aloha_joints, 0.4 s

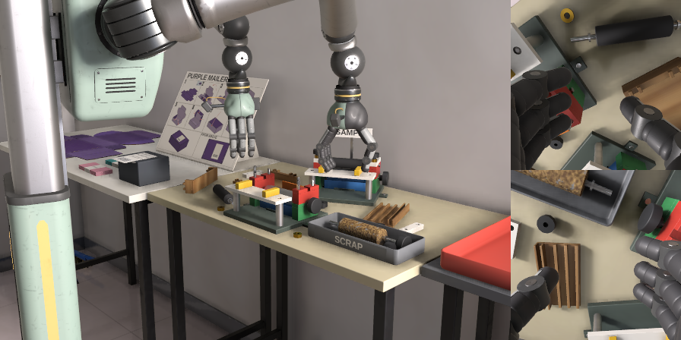R joints 111 21 -124 95 -63 16 27, 557 -136 149, 1 -2 -100, -70 71 -2, 65, tips 0 -42 145, 23 41 146, 0 41 147, -23 41 147. L joints 109 34 -116 129 -66 3 76, 401 133 148, 1 -4 -100, 28 96 -3, 41, tips 0 30 145, 23 -29 147, 0 -29 147, -23 -29 146. Torso joints 739. Base. Camera -175 -1300 485, 38 89 -25, 92 -40 -1
[1.911, 0.589, -2.032, 2.248, -1.155, 0.045, 1.321, 0.33, 0.000, 0.030, 0.145, 0.023, -0.029, 0.147, 0.000, -0.029, 0.147, -0.023, -0.029, 0.146, 1.929, 0.373, -2.165, 1.657, -1.102, 0.274, 0.475, 0.51, 0.000, -0.042, 0.145, 0.023, 0.041, 0.146, 0.000, 0.041, 0.147, -0.023, 0.041, 0.147, 0.739, 0.000, 0.000, 0.000]

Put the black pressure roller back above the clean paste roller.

[1.927, 0.676, -2.139, 2.329, -1.120, -0.031, 0.657, 0.33, 0.000, 0.031, 0.145, 0.023, -0.029, 0.147, 0.000, -0.029, 0.146, -0.023, -0.029, 0.146, 1.850, 0.387, -2.199, 1.342, -1.121, 0.349, -0.405, 0.65, 0.000, -0.051, 0.145, 0.023, 0.049, 0.146, 0.000, 0.049, 0.147, -0.023, 0.049, 0.147, 0.740, 0.000, 0.000, 0.000]
